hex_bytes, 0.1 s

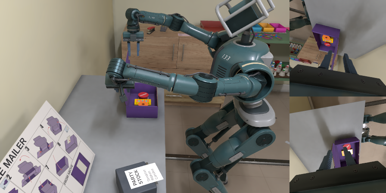R -54 516 1253, 2 99 -13, 100 -2 2, 36. L -86 525 879, 3 77 64, -100 1 2, 36. Base. Camera 739, 1 54 84, 100 -1 0

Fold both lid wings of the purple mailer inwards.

7E87AE7D88017BE823AD2800800800800800800AC3800800800
